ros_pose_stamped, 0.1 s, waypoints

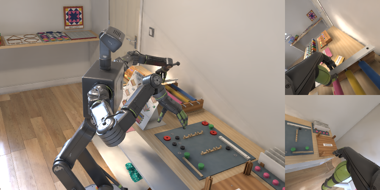R 401 -268 1172, 0 0 -100, 100 -8 0, 96, tips 15 -12 123, 21 106 124, 4 106 125, -13 107 122, -28 104 102. L 312 756 940, 3 4 -100, 56 -83 -2, 16, tips 16 -30 124, 24 -61 125, 6 -60 125, -10 -43 56, -22 -41 51. Base. Camera 367 -1408 1857, -9 89 -44, 99 12 6
right_pose: {position: {x: 0.4013, y: -0.2683, z: 1.1716}, orientation: {x: 0.735, y: 0.678, z: -0.001, w: 0.002}}
right_gripper: {position: 0.0960}
right_thumb: {thumb_x: 0.0150, thumb_y: -0.0121, thumb_z: 0.1231}
right_index: {index_x: 0.0211, index_y: 0.1057, index_z: 0.1242}
right_middle: {middle_x: 0.0040, middle_y: 0.1063, middle_z: 0.1253}
right_ring: {ring_x: -0.0125, ring_y: 0.1067, ring_z: 0.1216}
right_little: {little_x: -0.0281, little_y: 0.1044, little_z: 0.1022}
left_pose: {position: {x: 0.3125, y: 0.7561, z: 0.9397}, orientation: {x: -0.956, y: -0.293, z: -0.019, w: 0.014}}
left_gripper: {position: 0.0155}
left_thumb: {thumb_x: 0.0156, thumb_y: -0.0295, thumb_z: 0.1245}
left_index: {index_x: 0.0237, index_y: -0.0605, index_z: 0.1255}
left_middle: {middle_x: 0.0061, middle_y: -0.0596, middle_z: 0.1253}
left_ring: {ring_x: -0.0098, ring_y: -0.0430, ring_z: 0.0562}
left_little: {little_x: -0.0215, little_y: -0.0414, little_z: 0.0511}
base: {forward: 0.0000, left: 0.0000, turn_left: 0.000}

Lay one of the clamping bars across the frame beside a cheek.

right_pose: {position: {x: 0.4013, y: -0.2686, z: 1.1713}, orientation: {x: 0.735, y: 0.678, z: -0.001, w: 0.002}}
right_thumb: {thumb_x: 0.0149, thumb_y: -0.0120, thumb_z: 0.1231}
left_pose: {position: {x: 0.3128, y: 0.7598, z: 0.9341}, orientation: {x: -0.957, y: -0.290, z: -0.017, w: 0.007}}
left_gripper: {position: 0.0015}
left_thumb: {thumb_x: 0.0156, thumb_y: -0.0410, thumb_z: 0.1215}
left_index: {index_x: 0.0227, index_y: -0.0561, index_z: 0.1241}
left_middle: {middle_x: 0.0057, middle_y: -0.0521, middle_z: 0.1223}
left_ring: {ring_x: -0.0100, ring_y: -0.0429, ring_z: 0.0559}
left_little: {little_x: -0.0208, little_y: -0.0407, little_z: 0.0520}
base: {forward: -0.0001, left: 0.0000, turn_left: 0.000}
